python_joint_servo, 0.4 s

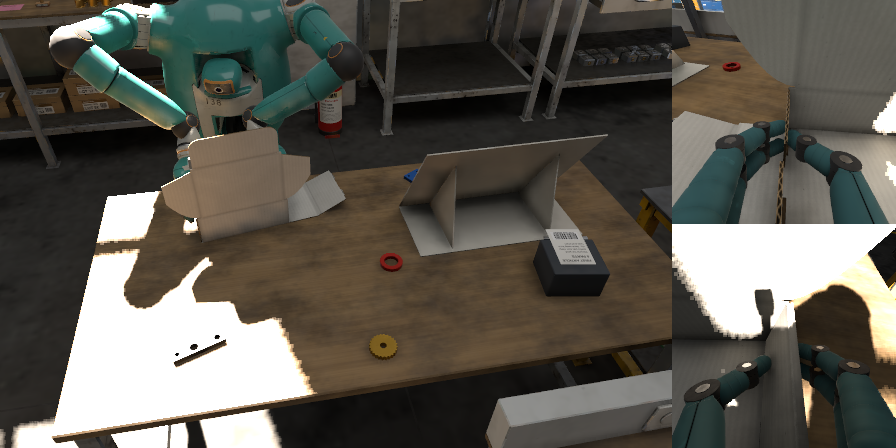R joints 113 43 -122 118 -152 62 27, 537 -99 46, 75 4 -66, 17 -98 14, 22, tips 0 -22 142, 12 18 147, -12 16 146. L joints 99 37 -112 123 -159 100 45, 494 115 54, 87 20 -46, 21 -98 -1, 0, tips 0 9 145, 12 -4 146, -12 -5 147. Torso joints 470. Base. Camera 1594 70 902, -74 13 -66, 17 99 0
right.servo_j([1.967, 0.753, -2.126, 2.051, -2.651, 1.090, 0.467])
right.gripper.move(0.022)
right.move_thumb(0.000, -0.022, 0.142)
right.move_index(0.012, 0.018, 0.147)
right.move_middle(-0.012, 0.016, 0.146)
left.servo_j([1.730, 0.649, -1.950, 2.151, -2.770, 1.744, 0.787])
left.gripper.move(0.000)
left.move_thumb(0.000, 0.009, 0.145)
left.move_index(0.012, -0.004, 0.146)
left.move_middle(-0.012, -0.005, 0.147)
torso.move(0.470)
base.move(0.000, 0.000, 0.000)

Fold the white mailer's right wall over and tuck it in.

right.servo_j([1.949, 0.759, -2.147, 2.176, -2.719, 1.200, 0.548])
right.gripper.move(0.021)
right.move_thumb(0.000, -0.020, 0.142)
right.move_index(0.012, 0.019, 0.147)
left.servo_j([1.724, 0.637, -1.963, 2.136, -2.782, 1.753, 0.789])
left.move_thumb(0.000, -0.012, 0.133)
left.move_index(0.012, 0.014, 0.137)
left.move_middle(-0.012, 0.010, 0.139)
